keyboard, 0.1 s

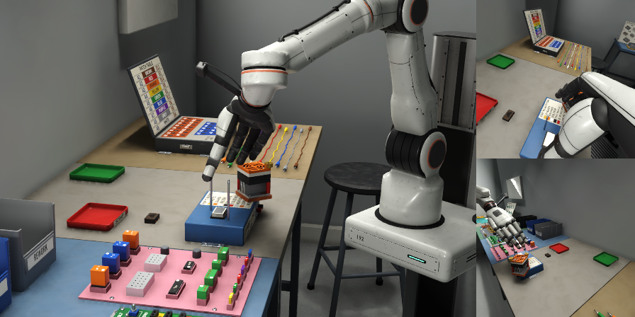R -38 447 1426, -38 92 7, 20 0 98, 136, tips 21 -15 175, 29 146 178, 6 148 178, -18 149 173, -39 142 148. Base. Camera 1434, 0 29 96, 100 -1 0

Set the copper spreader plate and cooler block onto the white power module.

> d1 w2 q1 x5 thumb 0 6 1 index 0 -7 1 middle 0 -9 0 ring 0 -5 0 little 0 -5 2
